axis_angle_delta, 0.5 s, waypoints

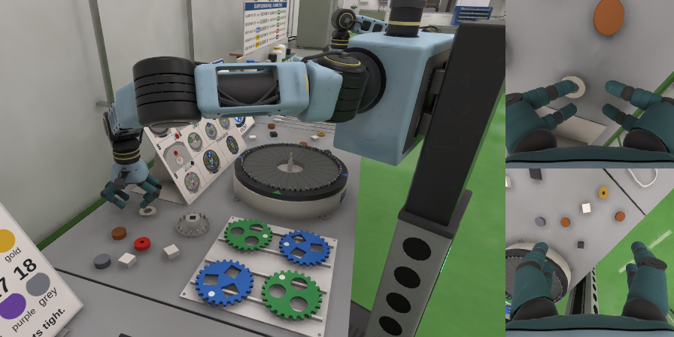R 343 -331 224, 0 0 -100, -50 -86 0, 112, tips 19 -66 131, 19 66 131, -19 66 131, -19 -66 131. L 492 404 21, 0 0 -100, 72 70 0, 35, tips 19 26 110, 19 -25 110, -19 -25 110, -19 25 110. Base. Camera -170 751 503, 55 -69 -47, -77 -64 3

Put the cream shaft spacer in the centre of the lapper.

right position: 0.0 0.0 0.0; thumb: 0.0 0.0 0.0; index: 0.0 0.0 0.0; middle: 0.0 0.0 0.0; ring: 0.0 0.0 0.0
left position: -1.9 -2.2 -0.9; rotation: -0.03 0.02 -1.00 15.1; thumb: 0.0 -0.1 0.0; index: 0.0 0.0 0.0; middle: 0.0 0.0 0.0; ring: 0.0 0.0 0.0
base: 0.0 0.0 0.0
